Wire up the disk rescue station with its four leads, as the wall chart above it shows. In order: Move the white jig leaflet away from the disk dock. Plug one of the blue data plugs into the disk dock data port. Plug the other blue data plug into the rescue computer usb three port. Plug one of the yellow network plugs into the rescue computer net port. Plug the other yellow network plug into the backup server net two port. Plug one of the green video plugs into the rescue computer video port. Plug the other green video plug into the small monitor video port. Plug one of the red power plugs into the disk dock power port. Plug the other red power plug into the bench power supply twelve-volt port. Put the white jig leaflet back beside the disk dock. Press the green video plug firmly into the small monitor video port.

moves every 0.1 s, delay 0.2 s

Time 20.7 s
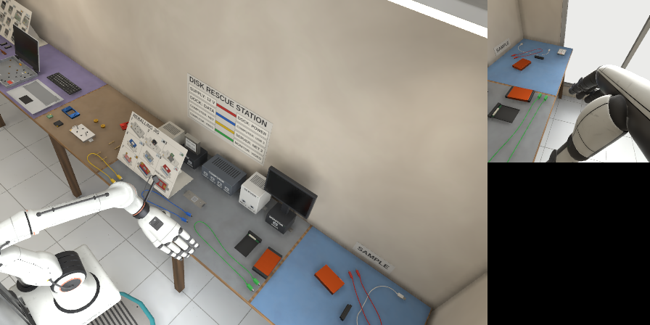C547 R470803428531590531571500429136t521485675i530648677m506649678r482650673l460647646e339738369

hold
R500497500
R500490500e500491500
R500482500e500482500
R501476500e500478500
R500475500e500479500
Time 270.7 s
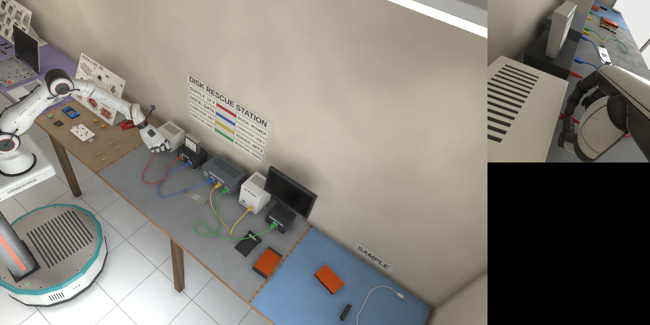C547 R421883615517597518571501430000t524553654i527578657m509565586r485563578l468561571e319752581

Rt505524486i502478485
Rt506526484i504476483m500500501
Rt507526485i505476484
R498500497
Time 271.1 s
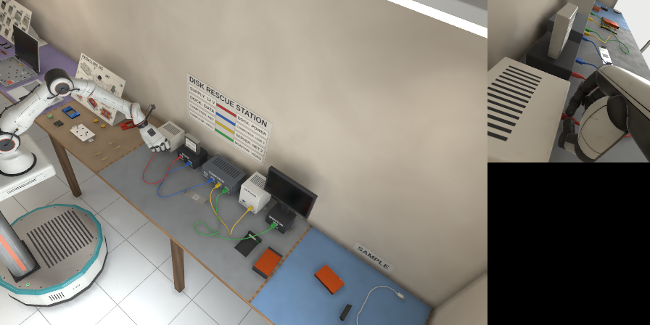C547 R421882616517597518572501430000t523553654i526578656m509564588r486561579l468560571e319752581

R497500496
R497500496
Rt506524486i505478485
R500498500t505520489i504482489m500500498r500501499l500500499
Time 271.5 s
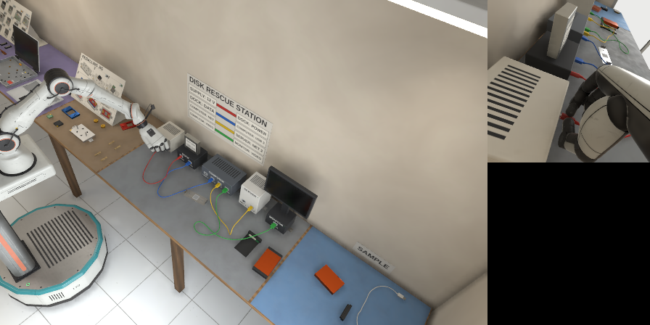C547 R421883615517597518572501430000t524553654i526578656m509564589r486561579l468560571e319751580

R501498501t504516491i503485491m500501497r500502498l500501498
R502499502t504512494i502489494m500501498r500501498l500501499
R502499502i502490494m500500501r499500500l501500501
R502499502t504513493i502488493
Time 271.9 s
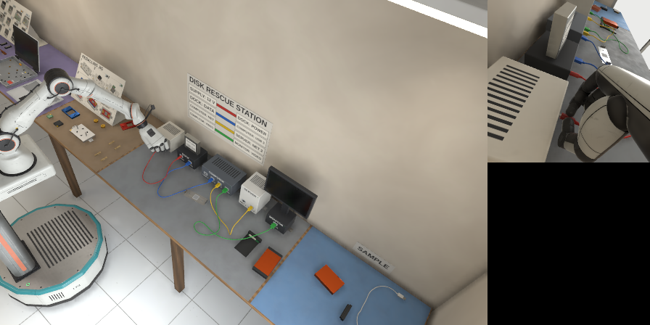C547 R421883615517597518572501430000t524553654i526578656m509565586r486563577l468560570e319751581

Rt504516492i503486492m500499502r500499501
R501499502t505519490i504483490
Rt505521489i504480488l501499501
R500499501t506525486i505477485
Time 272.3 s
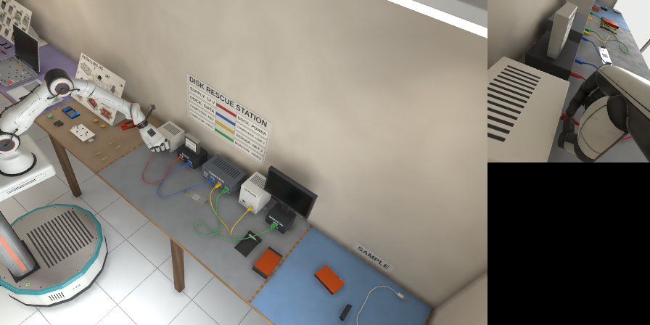C547 R421883615517597518572501430000t524553654i526578656m509564588r485562578l468560571e320752581

R499499499t506526485i505476484
R497499497
R496499496
R496499495500500499500t505522487i504479486l501501500
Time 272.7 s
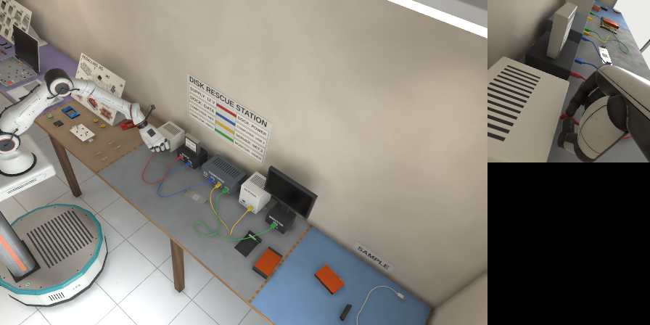C547 R421883615517597518572501430000t525553654i527578657m509564588r486561579l468559572e319751580

R495499493504500495500t504518490i503483490m500501498r500502498l500502498
R493500491509499491500t504514493i502487493m500501497
R492500491511499489500t503513493i502488493m500500499r500500499l501500500
R493500492511499490500t504516491i503486491m500499501r499499500
